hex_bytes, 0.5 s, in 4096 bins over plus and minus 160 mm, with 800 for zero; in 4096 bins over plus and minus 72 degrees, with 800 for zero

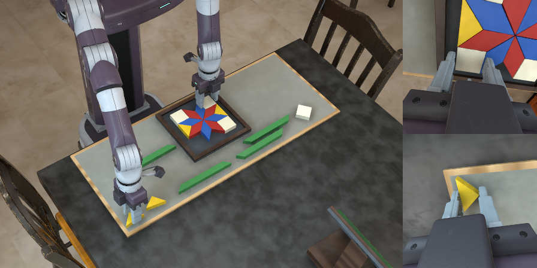R -153 1458 864, 1 99 -16, -62 13 77, 30. L 60 1442 1289, 0 100 1, -82 1 -58, 48. Base. Camera 1488, 2 78 62, 100 -3 0

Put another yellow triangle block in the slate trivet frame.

80488D79C800800800BFE85779C7248037FD7E47E8800800800
